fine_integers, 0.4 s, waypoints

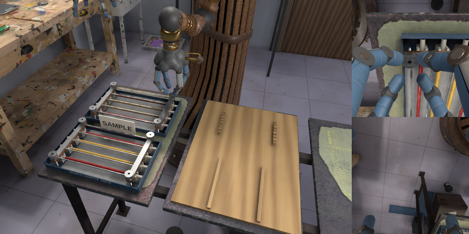R 462 -353 236, 0 0 -100, 0 100 0, 195, tips 0 -110 179, 109 0 179, 0 109 179, -109 0 179. L 481 304 95, 0 1 -100, 19 98 1, 35, tips 0 27 178, 27 -1 178, -1 -27 178, -27 1 178. Camera 1049 1027 730, -48 -59 -65, -77 63 -1
46175,-35324,23642,-8,-31394,1,19540,0,-10960,17892,10938,2,17899,0,10940,17898,-10939,2,17899,48120,30357,9530,-3056,-31253,-105,3455,0,2718,17836,2735,-60,17840,-107,-2697,17824,-2706,107,17821

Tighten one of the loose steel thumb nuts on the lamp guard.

46204,-35364,23623,-7,-31390,25,19540,0,-10955,17894,10935,2,17900,0,10935,17900,-10935,2,17900,48768,30864,10330,3632,-31194,-38,3542,0,2679,17855,2809,-29,17846,-82,-2746,17822,-2749,37,17824
